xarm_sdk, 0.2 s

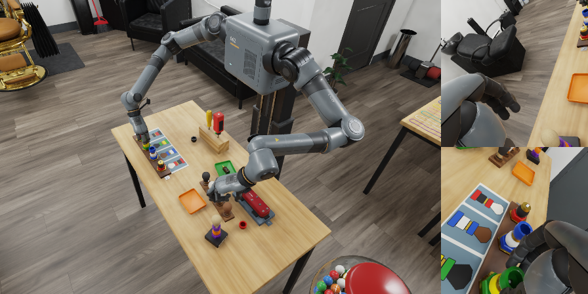R 512 -294 85, -2 -11 -99, 15 98 -11, 24, tips 16 26 123, 25 66 124, 6 67 124, -13 41 62. L 468 370 289, 0 0 -100, -76 65 0, 58, tips 17 -10 124, 27 -84 125, 6 -85 125, -13 -40 66. Base. Camera 813 811 1064, -42 -59 -69, -82 57 1
right.set_servo_cartesian([511.9, -294.4, 85.1, -173.9, -0.3, 171.5])
right.set_gripper_position(210)
right.move_thumb(16.4, 25.8, 123.0)
right.move_index(25.2, 65.5, 124.0)
right.move_middle(5.6, 66.6, 124.0)
right.move_ring(-13.2, 40.6, 61.7)
left.set_servo_cartesian([468.2, 369.7, 288.6, -179.9, -0.1, -130.2])
left.set_gripper_position(515)
left.move_thumb(16.6, -9.5, 124.0)
left.move_index(26.9, -83.7, 124.8)
left.move_middle(5.6, -84.6, 124.8)
left.move_ring(-13.1, -39.9, 66.2)
base.move(0.0, 0.0, 0.0)

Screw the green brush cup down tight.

right.set_servo_cartesian([513.0, -295.3, 83.0, -173.9, -0.3, 148.0])
right.set_gripper_position(77)
right.move_thumb(23.4, 71.8, 99.0)
right.move_index(23.2, 41.5, 114.0)
right.move_middle(5.6, 42.6, 112.0)
right.move_ring(-13.2, 40.6, 58.7)
left.set_servo_cartesian([469.3, 370.1, 288.0, -179.9, -0.1, -130.2])
left.move_thumb(16.6, -9.6, 124.0)
left.move_index(26.9, -83.9, 124.8)
left.move_middle(5.6, -85.1, 124.9)
left.move_ring(-13.3, -40.2, 65.7)
base.move(0.1, 0.0, 0.0)
